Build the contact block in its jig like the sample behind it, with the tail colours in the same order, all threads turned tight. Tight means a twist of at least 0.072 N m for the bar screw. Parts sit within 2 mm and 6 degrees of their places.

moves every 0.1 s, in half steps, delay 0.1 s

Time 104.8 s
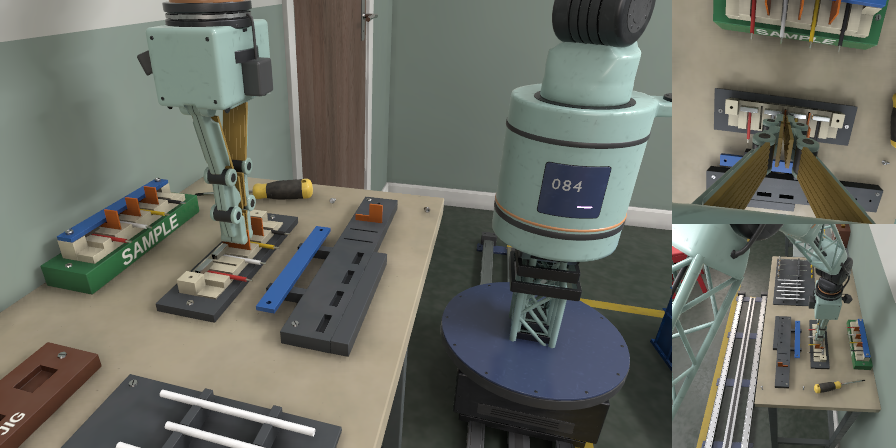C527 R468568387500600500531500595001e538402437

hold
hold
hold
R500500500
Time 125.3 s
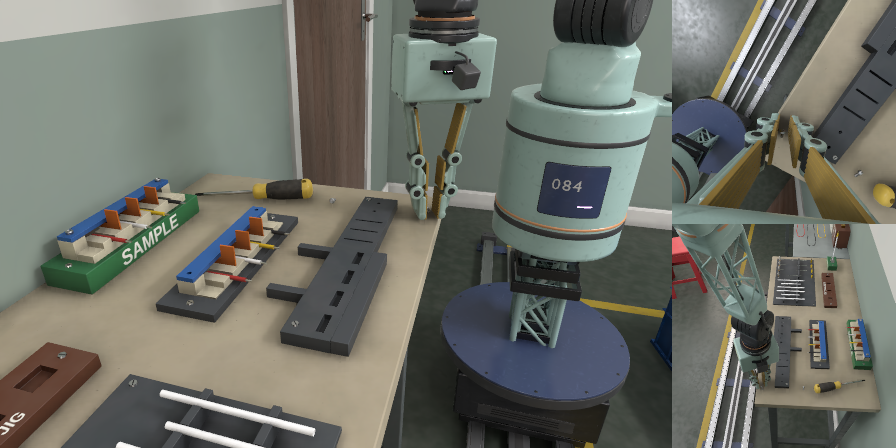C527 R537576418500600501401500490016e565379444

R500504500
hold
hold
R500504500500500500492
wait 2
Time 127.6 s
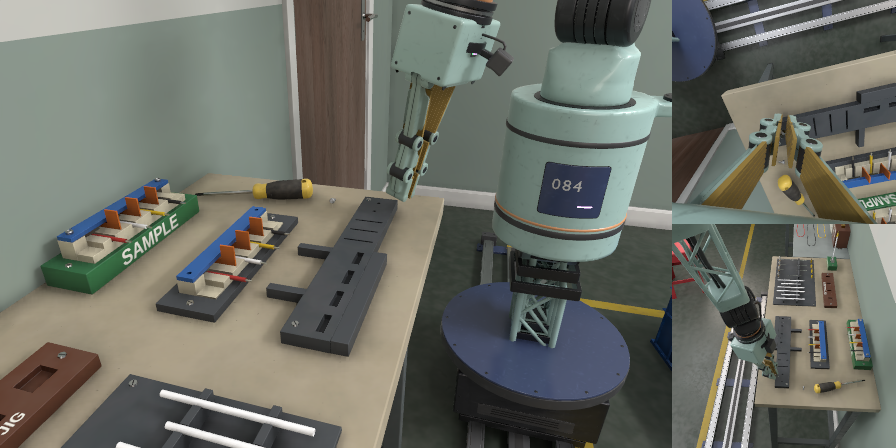C527 R525566416476597508444493418008e575375444

R463492491532428519500
R463492491535430516500
R461492492536430515500
R461494492539432515500
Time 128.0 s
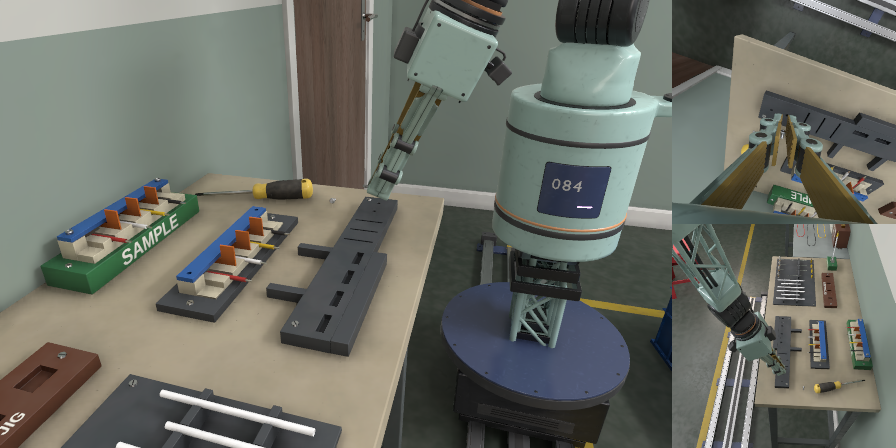C527 R517565415461591513493511401008e577377438

R461494492544432515500
R461494492546434515500
R461494492548436514500
R462496493551440511500
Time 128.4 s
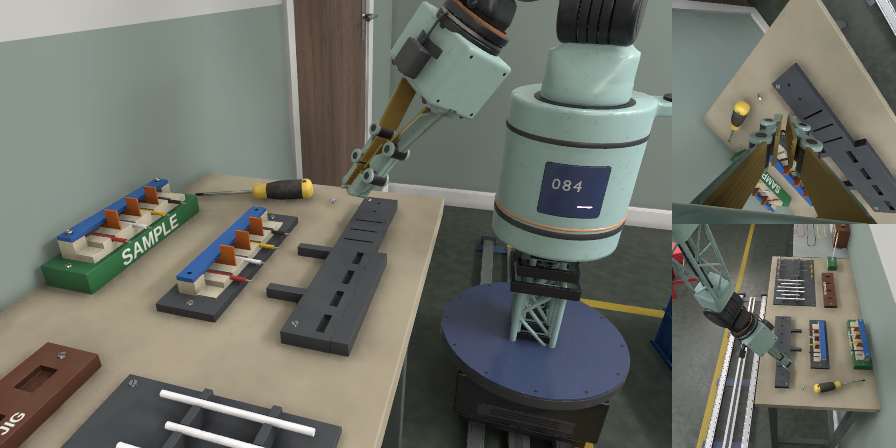C527 R509564413446583517537541417008e577381430

R462494493553442510500
R461496492556442510500
R461494495560444510500
R461496495562448508500
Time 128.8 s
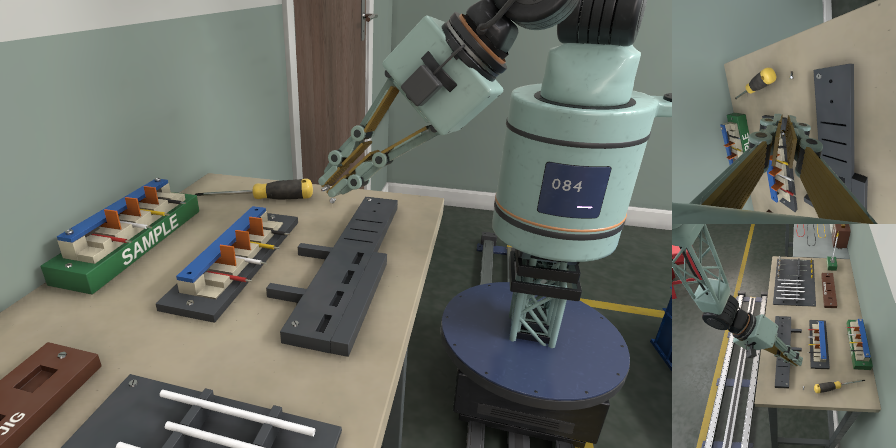C527 R501562411434572521562568461008e575387422

R461496495563450507500
R462498493563452507500
R462496493566454508500
R461496495569458508500
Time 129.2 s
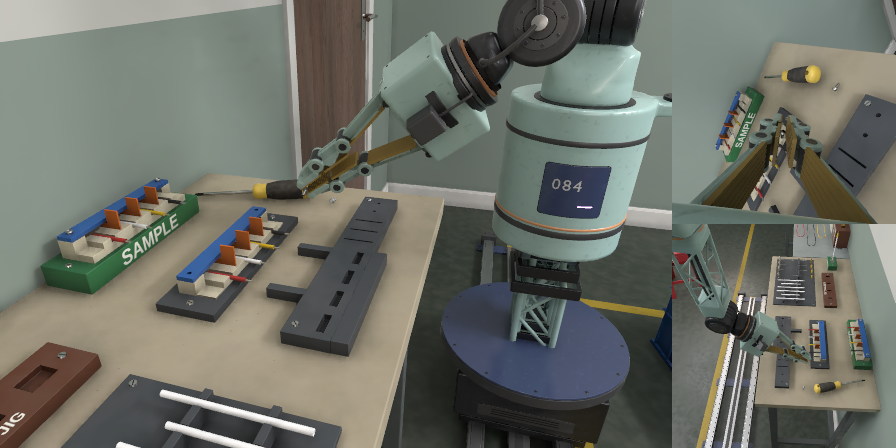C527 R493562410423559525564575518008e572395413

R461498495570460507500
R461498495572464506500
R462496496574466504500
R461496495575470503500
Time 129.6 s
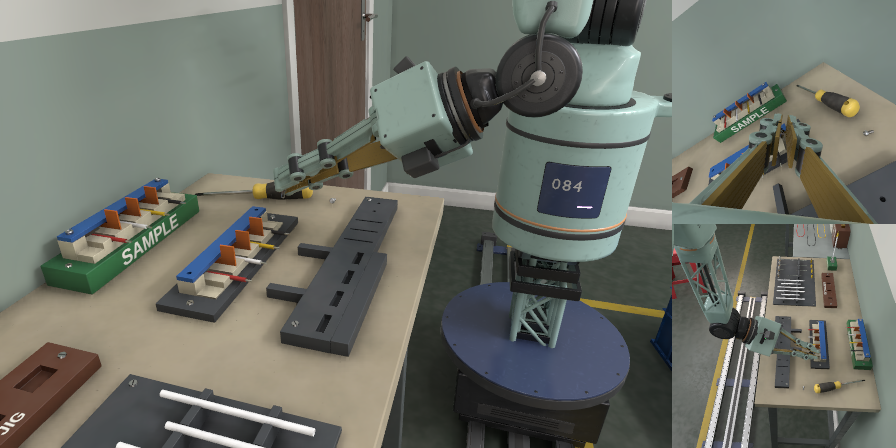C527 R484561409414544528549553569008e568406403

R460496497575472503500
R464502495568478504500
R470512497556482505500
R482522499536488505500
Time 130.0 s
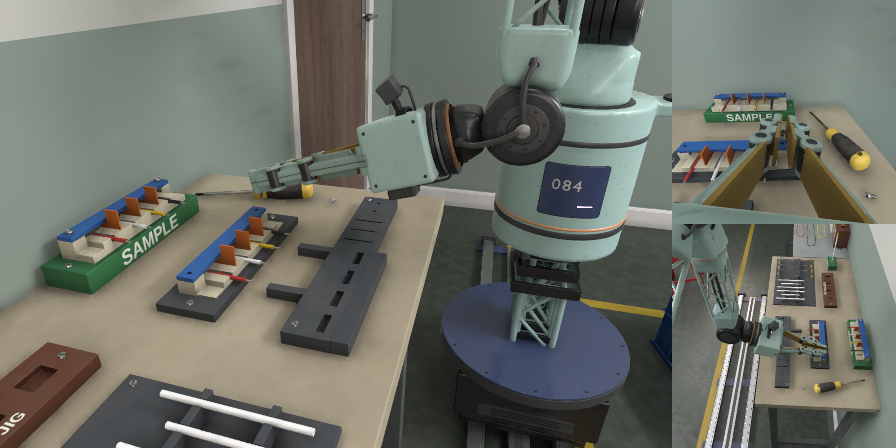C527 R476561407409529530534510593008e562417396

R491526502515496504500
R498520501
hold
R501502502
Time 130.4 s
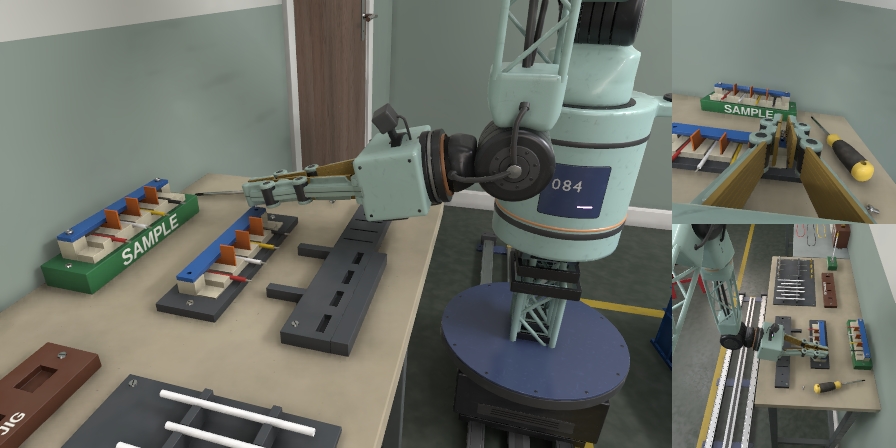C527 R475565407408524530531500595008e559427391

hold
hold
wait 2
R500500500502500499500
R500502500
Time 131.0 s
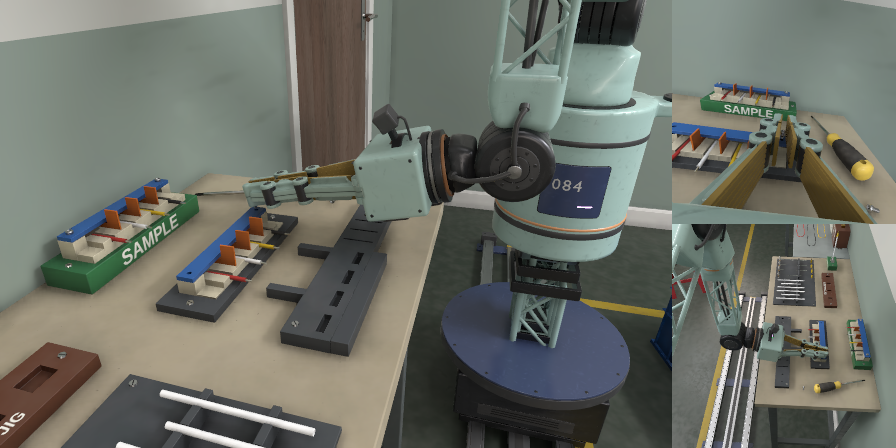C527 R475565407408524530531500595008e558427391

R500504500502500499500
R500504500
R500504500
R500506500
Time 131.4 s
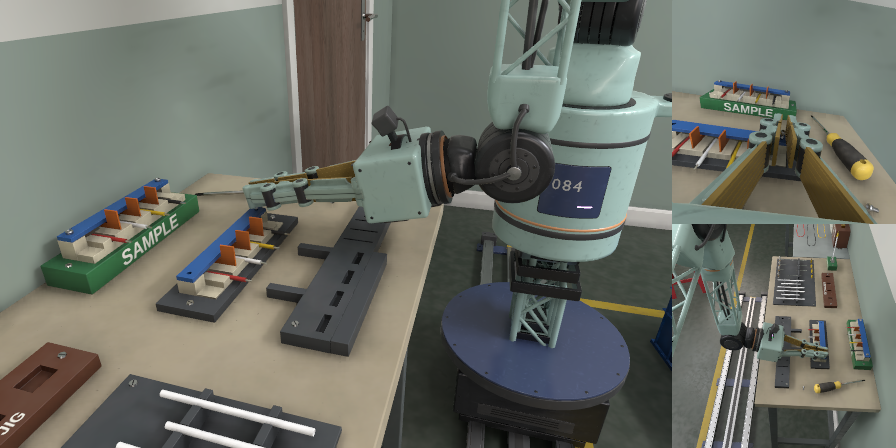C527 R475566407408524530531499595008e558427391

R500508500
R500508500
R500506500
R500506500
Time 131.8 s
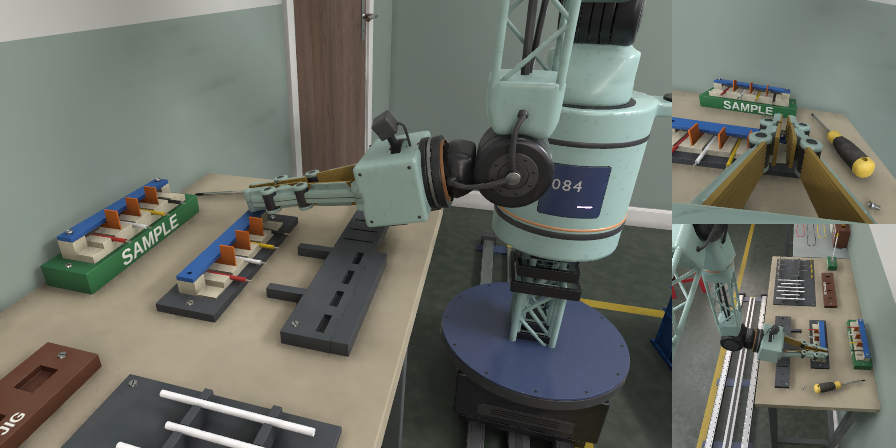C527 R475567407408524530531499595008e558429390

hold
hold
hold
hold
hold
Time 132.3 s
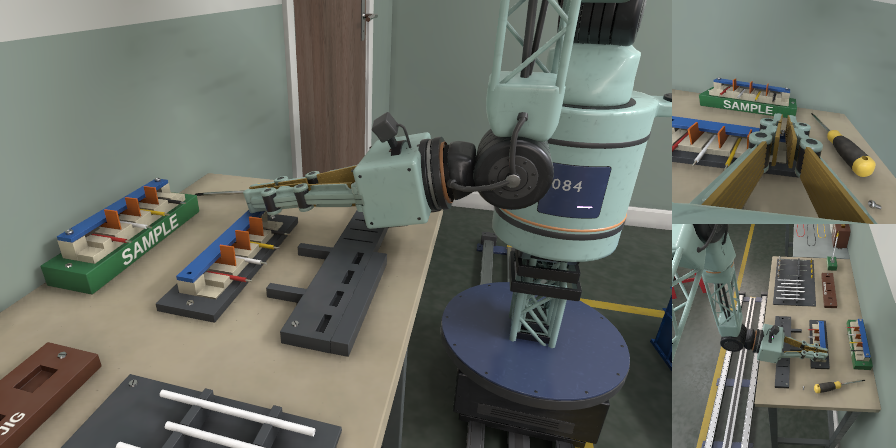C527 R475567408408524530531499595008e558429390

R500500500
hold
hold
hold
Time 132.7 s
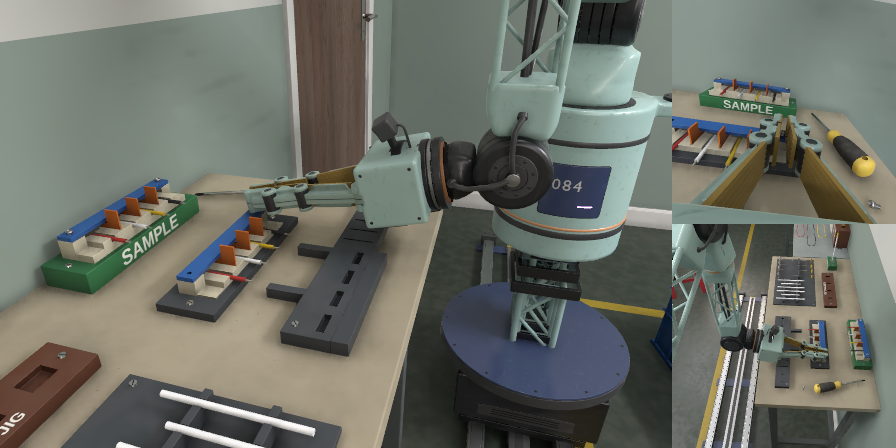C527 R475567408408524530531499595008e558429390

R500500500500500500509
hold
hold
hold
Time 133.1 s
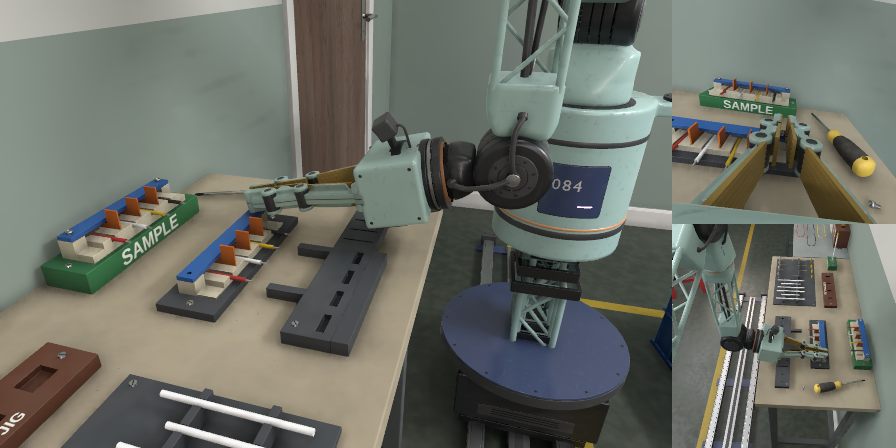C527 R475567408408524530531499595008e558429390

hold
R506486498
R512466496
R519460498483504501500
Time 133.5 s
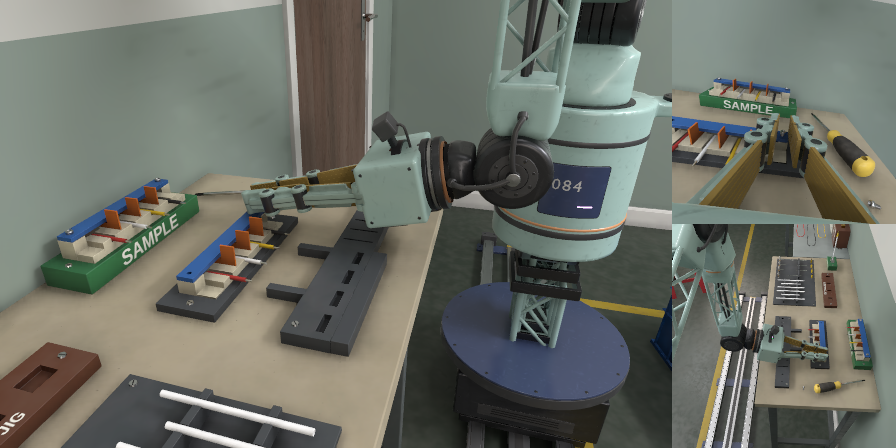C527 R475567407408524530531499595017e558428390

R519470505460512500500
R518484511441518502500
R515494514431522502500
R513500518426528501500
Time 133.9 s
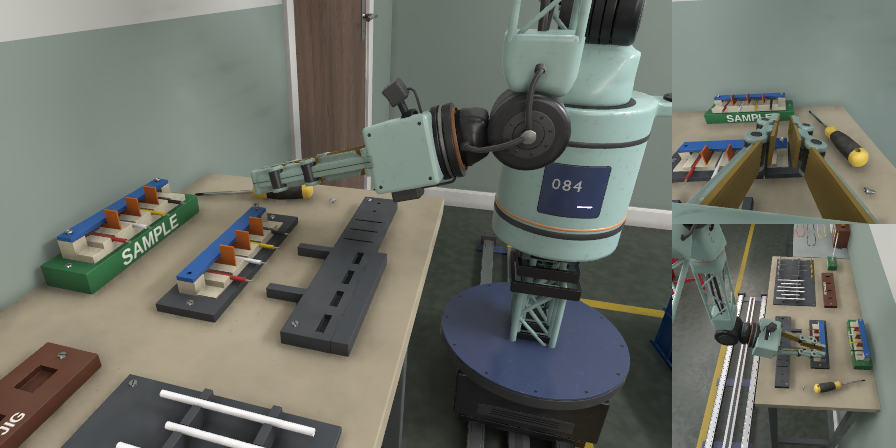C527 R479560408409531529537523590017e563417396

R513502518427530500500
R515502516427534500500
R515502516429536499500
R513500518429538499500
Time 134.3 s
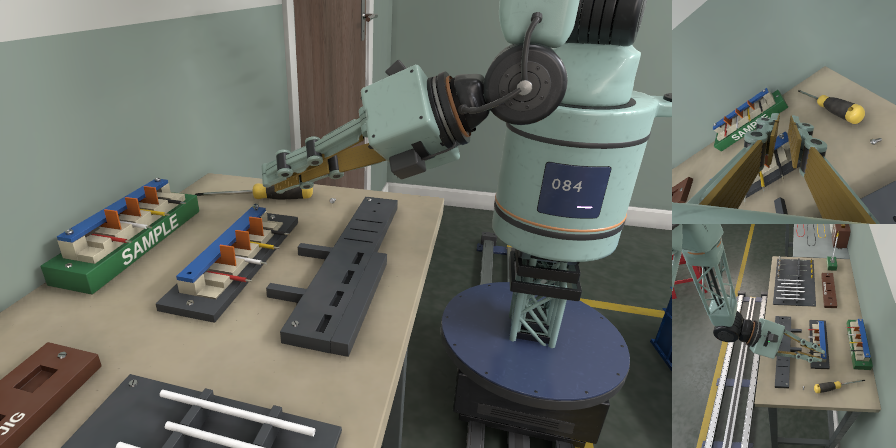C527 R482561412415544528552565556017e565407405

R512500516430540498500
R512502516432542496500
R515502516435544497500
R513502518436548496500
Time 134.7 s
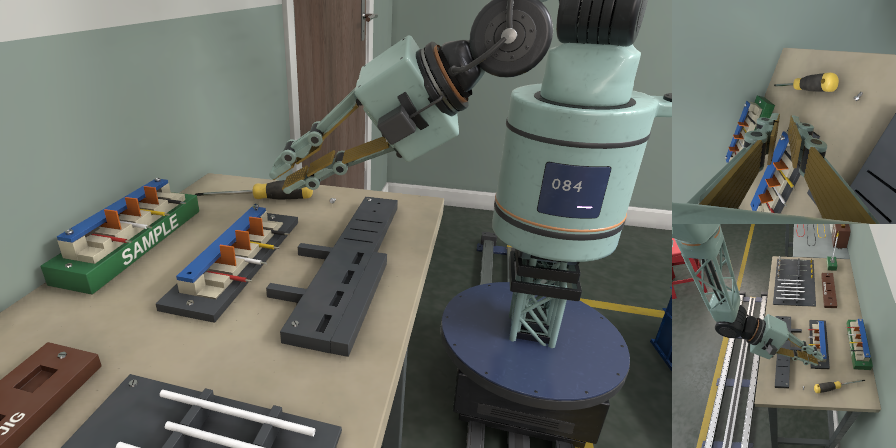C527 R485561415422558525560580501017e566397415

R513502518438550494500
R513502518441552495500
R513502518441554495500
R513502518444556495500
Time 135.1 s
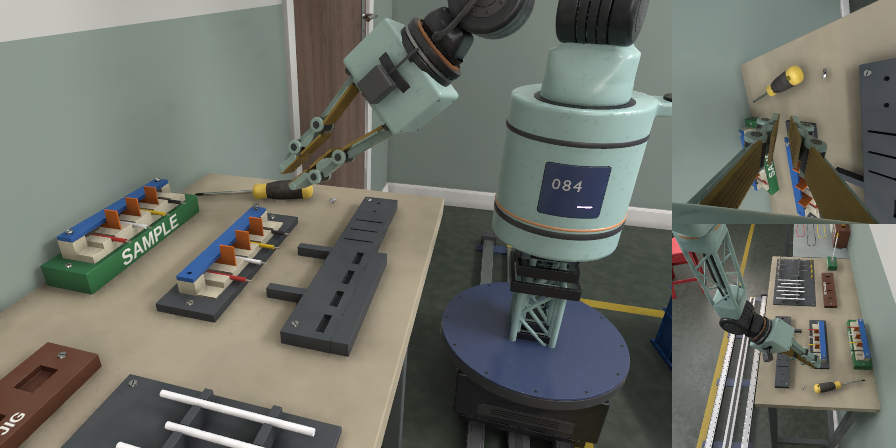C527 R488561419432570522551567446017e566389426

R512502519447558493500
R512504516448560492500
R511502517451562492500
R513504518453562491500
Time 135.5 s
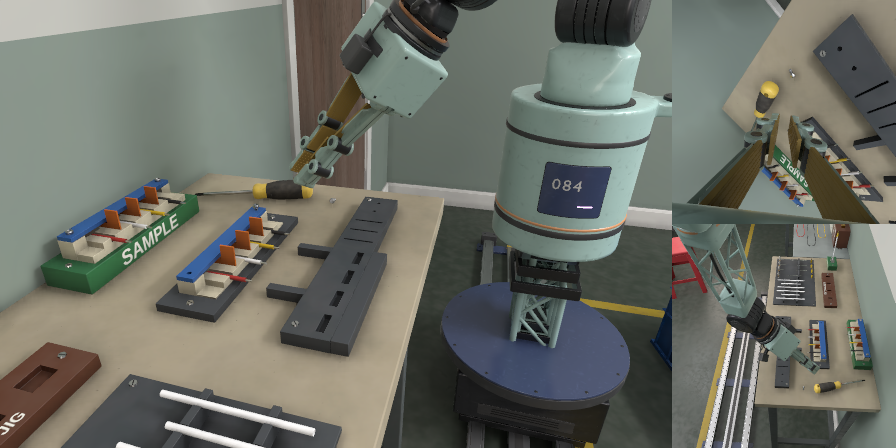C527 R491562422443580519520536409017e566383436

R513504518456564491500
R515504519457566490500
R513504518460568490500
R512504519463568488500
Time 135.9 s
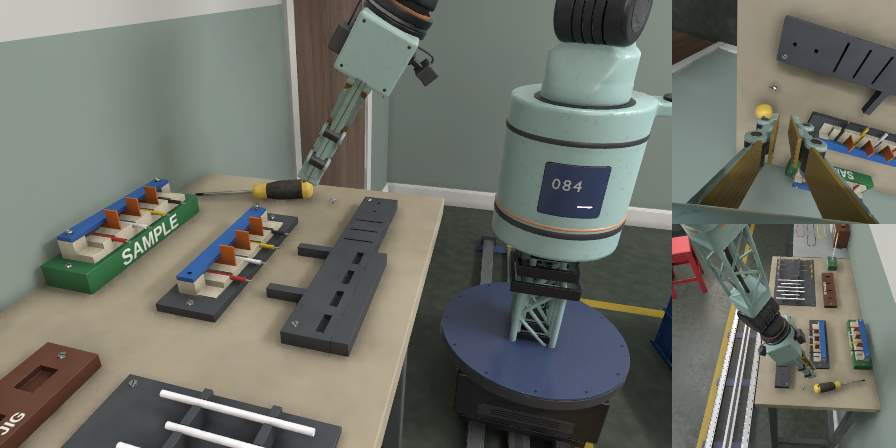C527 R493563426456588515475504403017e565379445

R513504518465570487500
R512504519468570487500
R511506517473568488500
R511506514478564487500
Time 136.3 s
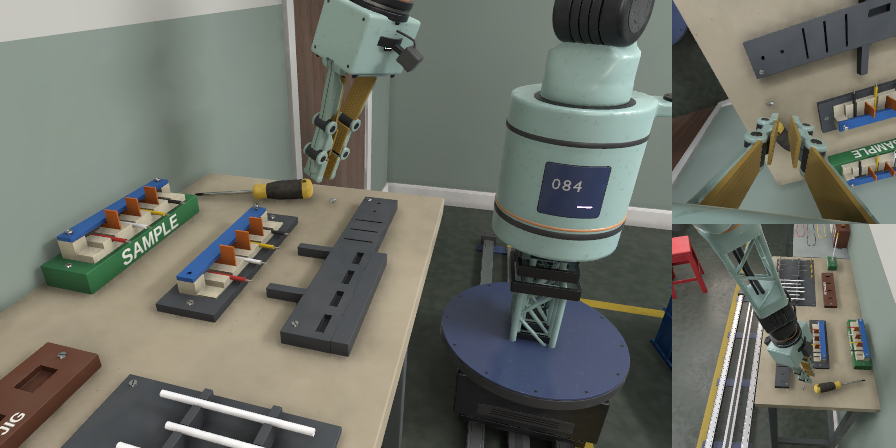C527 R496563429469595510430485430017e563377453

R512506516479564486500
R513504518479566486500
R512506516481570485500
R512506516484572482500
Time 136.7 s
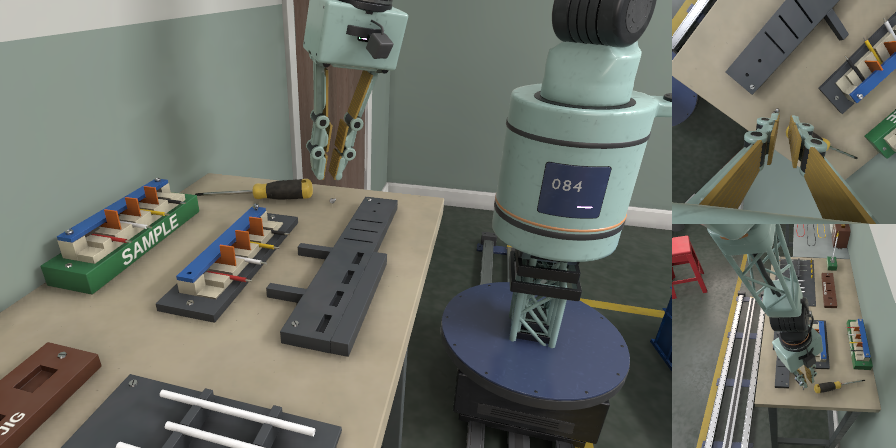C527 R498564433482598506405484474017e559377458

R512506516485572481500
R512504516489566483500
R508504511493550488500
R505504506496530491500
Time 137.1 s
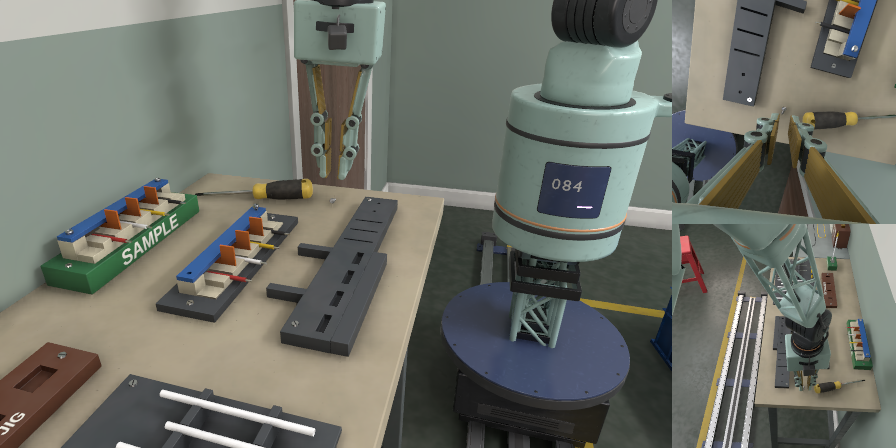C527 R501565436496600502404495526017e555377463

R502502503498514494500
R501500502
hold
hold
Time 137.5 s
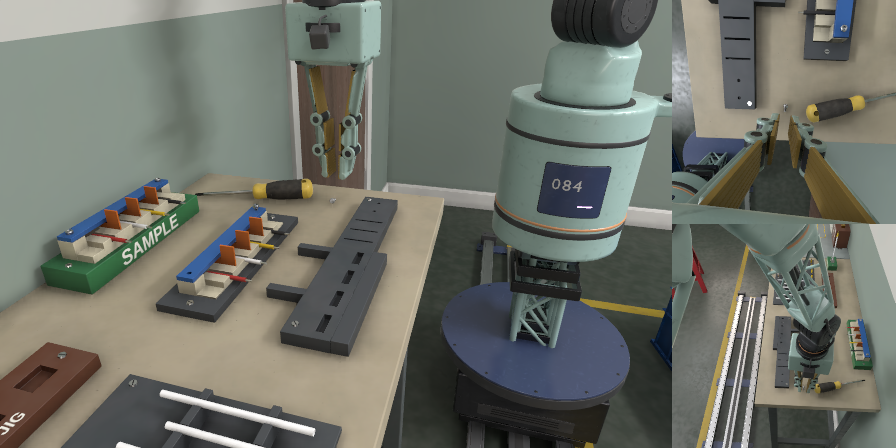C527 R501565437500600500408500540017e553378465

R494506485500500500497
R487514470
R483520461
R484518462
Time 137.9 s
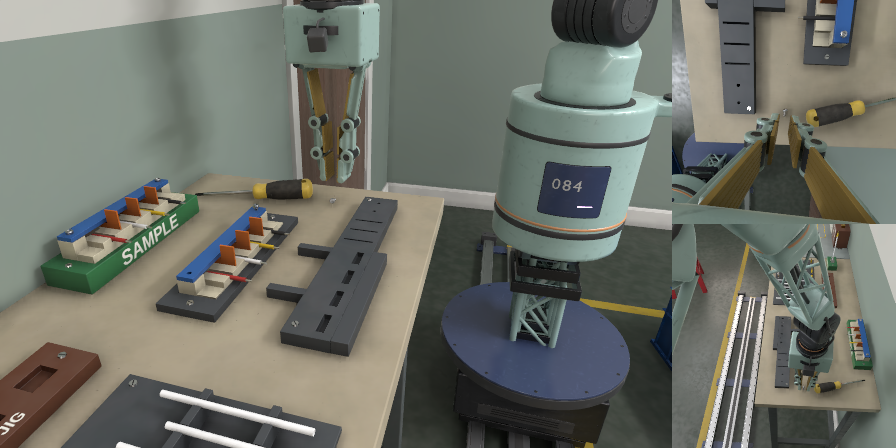C527 R500567434500600500408500540014e551380462

R489516476
R496514491
R501514502
R501520502
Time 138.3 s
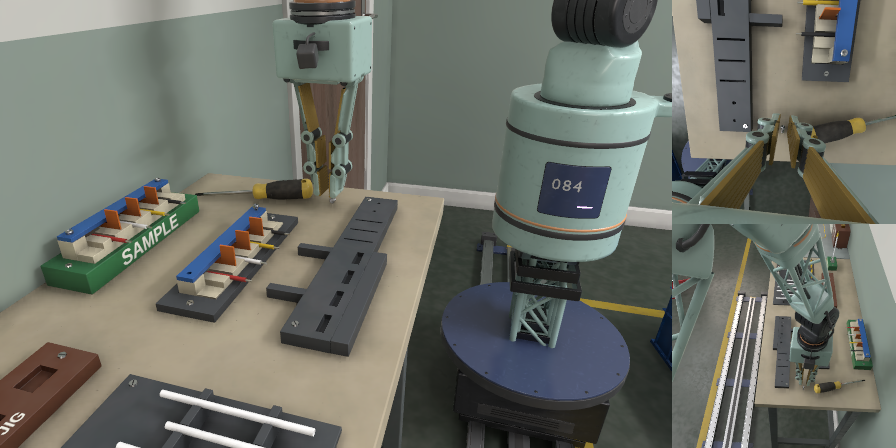C527 R498570429501600501408500540014e548383458

R500522500
R500522500
R501516502
R500512500
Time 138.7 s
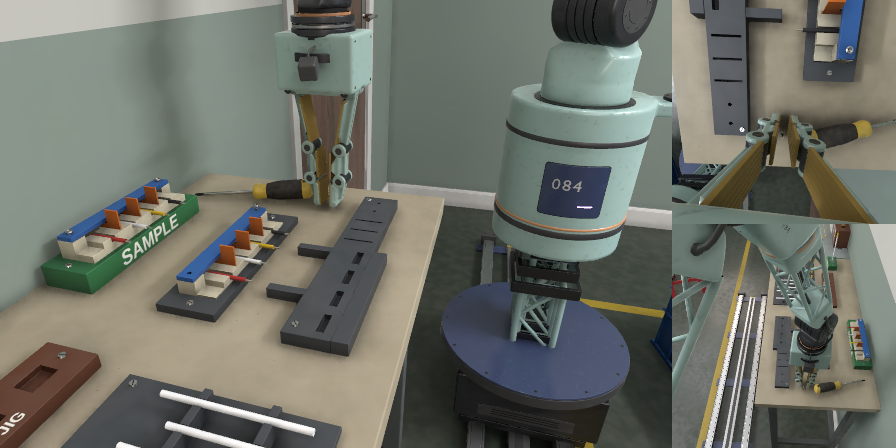C527 R498575429500600500408500540014e545386456

hold
hold
R500504500500500500493
hold
hold
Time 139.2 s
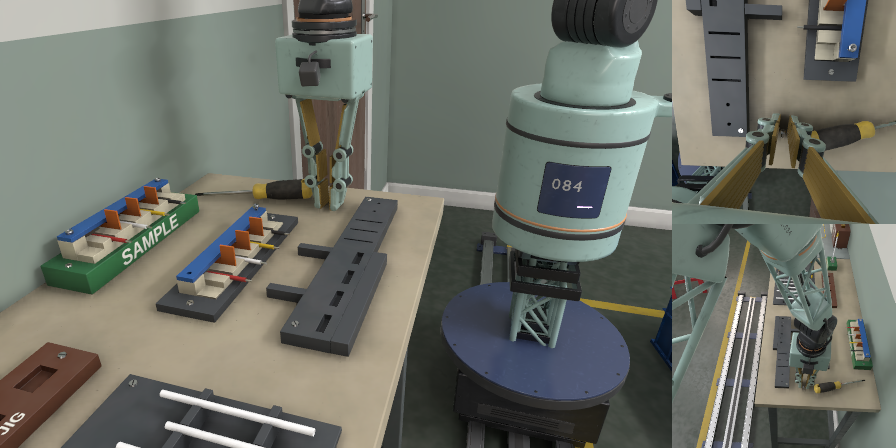C527 R498576429500600500408500540014e545386456

hold
hold
hold
R500498500500500500497
R500482500
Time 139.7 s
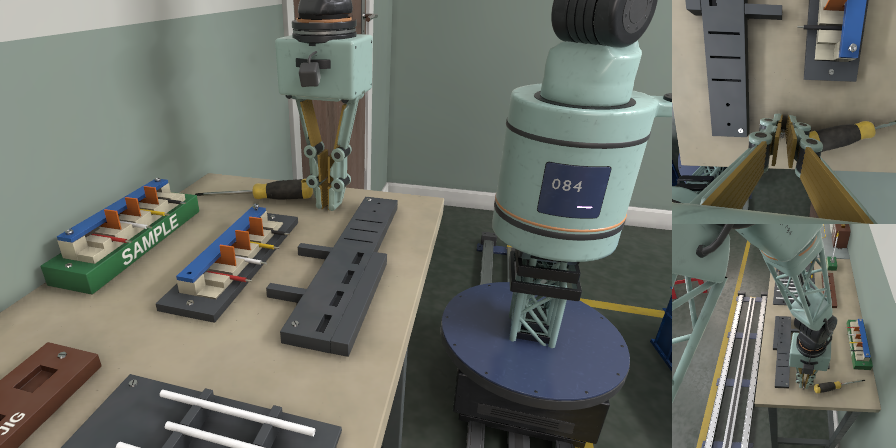C527 R498576429500600500408500540008e545387456

R500460497501496502500
R494444489502480506500
R490440480506458511500
R484442472508440514500
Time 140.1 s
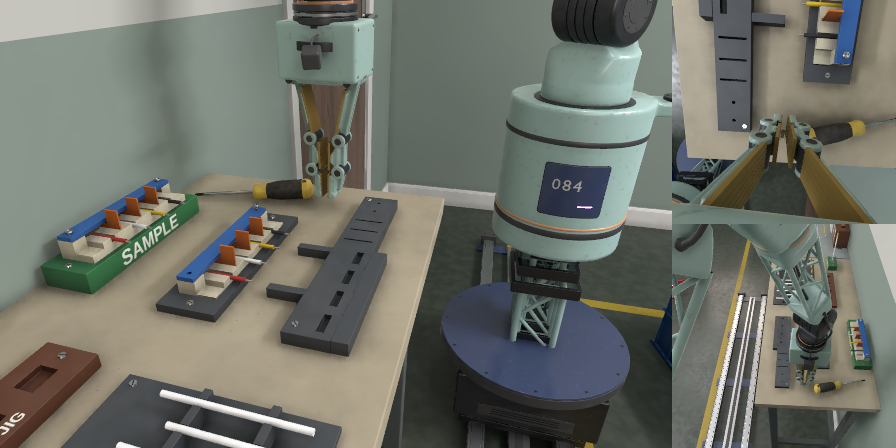C527 R497569428498600500406498534008e550382458

R482444466512430516500
R481454465516426518500
R482462463518424517500
R481474465522426516500
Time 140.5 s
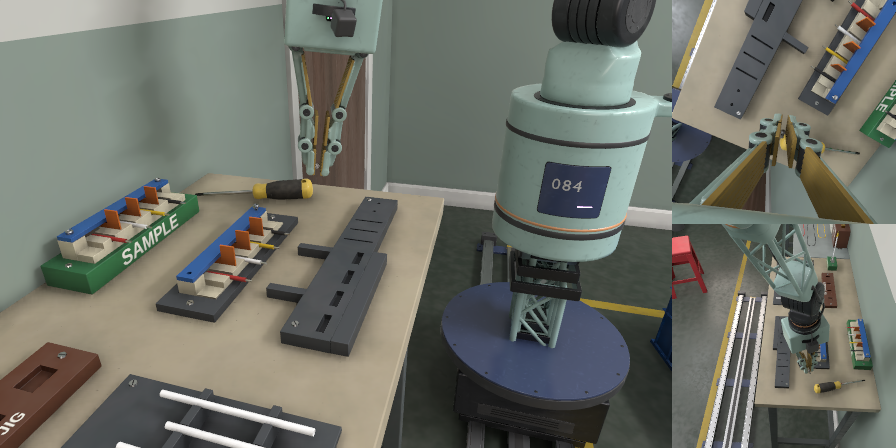C527 R494557422486599505402487486008e561377456

R479482466524428515500
R482492463526428515500
R482498466528428514500
R482500463530430513500
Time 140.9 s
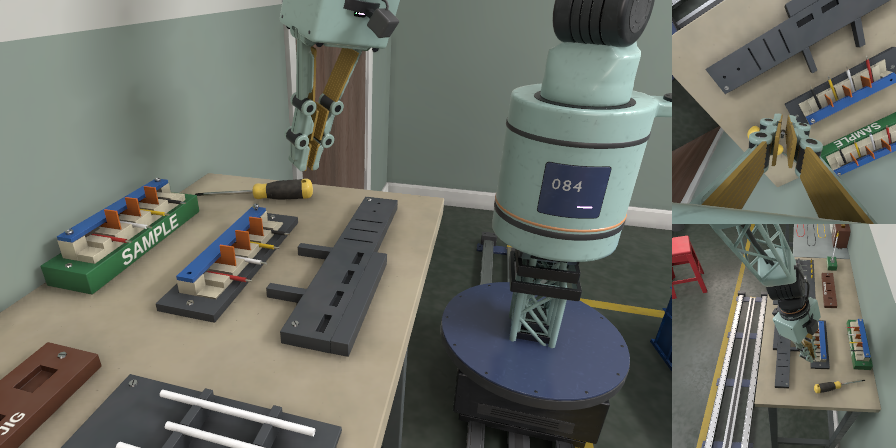C527 R490553414472596510426485435008e566376450

R481502465532430513500
R481502465535432513500
R481502465538432511500
R481502465540434510500
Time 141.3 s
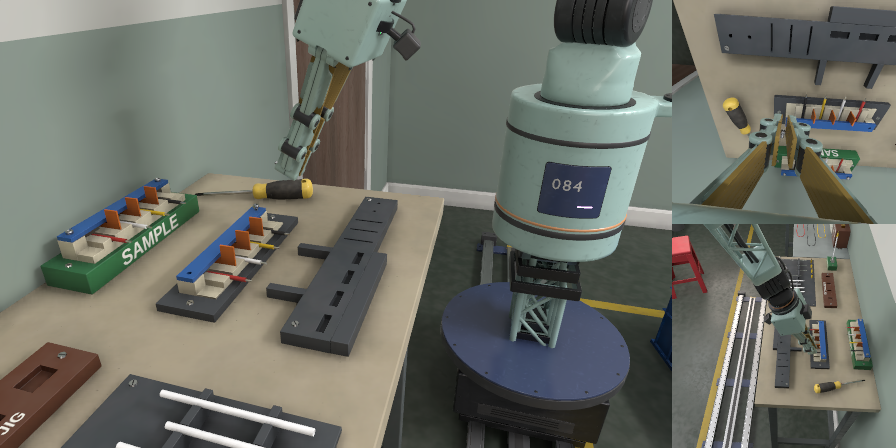C527 R486553407458590514469500405008e568379442

R482502466543436510500
R479502466544438509500
R481502465547438509500
R481504465549440508500
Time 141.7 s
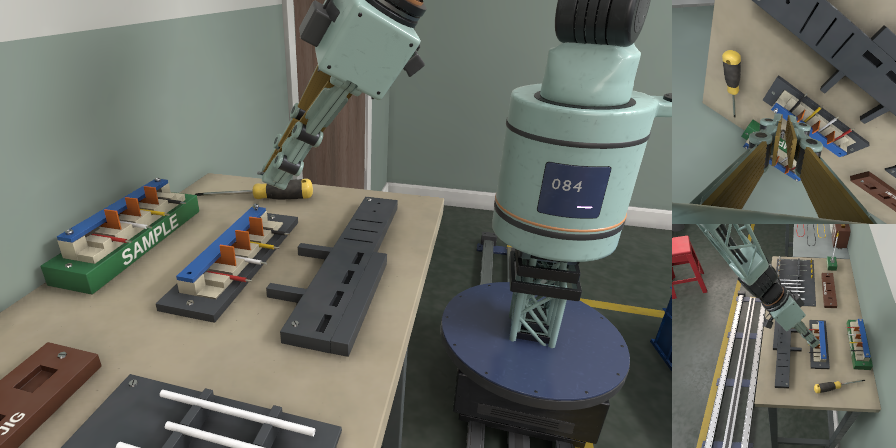C527 R482554399446582518515530406008e568384432

R481502465552442508500
R479504466555444506500
R481504465556446505500
R482504466558448506500
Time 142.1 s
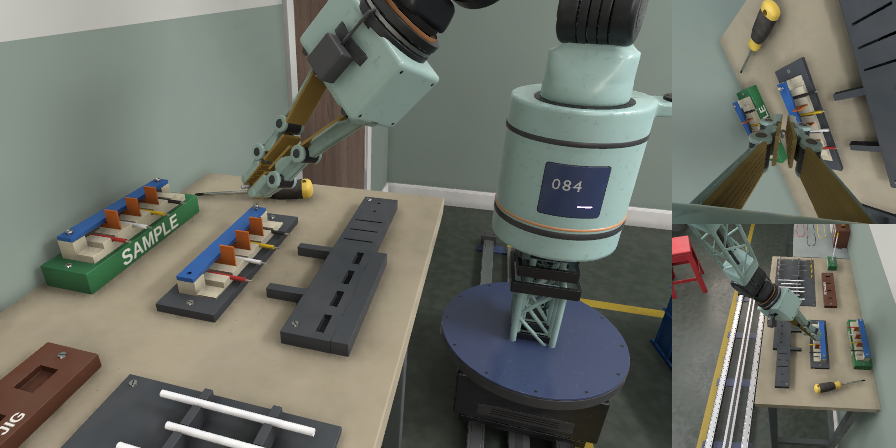C527 R477554392435573521549562438008e568391421

R480502467559450505500
R479502466561452504500
R479504466564454504500
R481506465565456503500
